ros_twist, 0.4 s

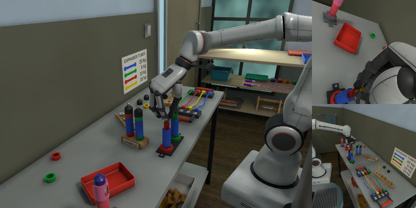R 428 206 164, 3 -6 -100, 41 91 -4, 3, tips 21 50 176, 34 72 177, 9 77 178, -14 61 79, -31 59 72. Base. Camera -74 828 567, 61 -68 -41, -75 -66 -1

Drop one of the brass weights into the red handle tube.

twist: {linear: {x: 0.000, y: -0.001, z: -0.024}, angular: {x: 0.00, y: 0.00, z: 0.00}}
gripper: {position: 0.000}
thumb: {thumb_x: 0.000, thumb_y: 0.000, thumb_z: 0.000}
index: {index_x: 0.000, index_y: 0.000, index_z: 0.000}
middle: {middle_x: 0.000, middle_y: 0.000, middle_z: 0.000}
ring: {ring_x: 0.000, ring_y: 0.000, ring_z: 0.000}
little: {little_x: 0.000, little_y: 0.000, little_z: 0.000}
cmd_vel: {linear: {x: 0.000, y: 0.000}, angular: {z: 0.000}}
